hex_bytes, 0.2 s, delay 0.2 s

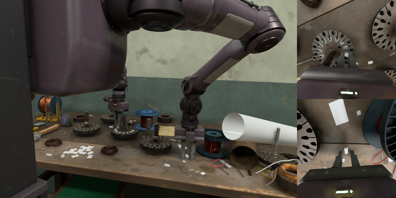R 168 351 703, 0 100 0, 100 0 -8, 24. L -151 303 946, -1 100 -2, -80 0 60, 12. Base. Camera 1123, 1 17 99, 100 -3 0

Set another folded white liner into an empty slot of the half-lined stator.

800800800800800800C7B805800808800800800EC8800800800
